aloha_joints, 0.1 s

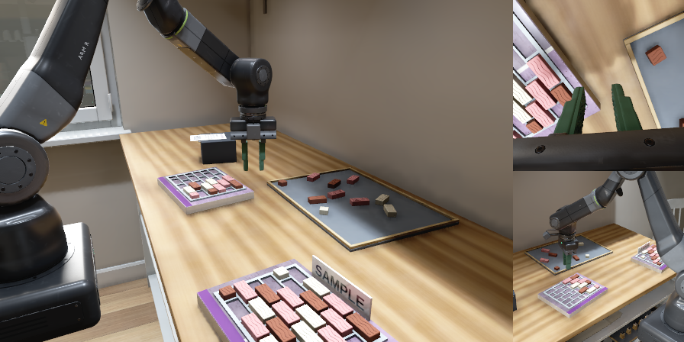R joints -21 43 82 0 55 -46, 569 127 72, -1 0 -100, 92 -39 -1, 28. Torso joints 394. Base. Camera 191 -702 370, 40 86 -32, 90 -43 -2
[-0.366, 0.745, 1.436, 0.007, 0.967, -0.804, 0.26, 0.394, 0.000, 0.000, 0.000]

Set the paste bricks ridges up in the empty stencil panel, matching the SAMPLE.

[-0.309, 0.823, 1.283, -0.002, 1.039, -0.699, 0.26, 0.394, 0.000, 0.000, 0.000]
